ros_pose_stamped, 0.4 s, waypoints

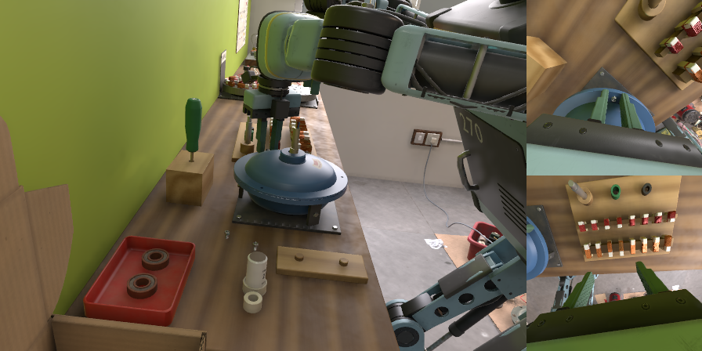R 399 -335 183, 0 0 -100, 16 -99 0, 75. L 492 -125 84, 1 -1 -100, -87 -50 0, 22. Base. Camera 484 689 387, 1 -91 -42, -99 -5 9
right_pose: {position: {x: 0.3990, y: -0.3353, z: 0.1832}, orientation: {x: -0.997, y: -0.082, z: 0.001, w: 0.002}}
right_gripper: {position: 0.0748}
left_pose: {position: {x: 0.4919, y: -0.1251, z: 0.0841}, orientation: {x: 0.866, y: -0.500, z: 0.005, w: 0.002}}
left_gripper: {position: 0.0217}
base: {forward: 0.0000, left: 0.0000, turn_left: 0.000}

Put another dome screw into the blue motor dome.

right_pose: {position: {x: 0.3990, y: -0.3357, z: 0.1830}, orientation: {x: -0.997, y: -0.080, z: 0.001, w: 0.004}}
left_pose: {position: {x: 0.4919, y: -0.1251, z: 0.0961}, orientation: {x: 0.866, y: -0.500, z: 0.008, w: 0.001}}
base: {forward: -0.0008, left: -0.0004, turn_left: 0.000}
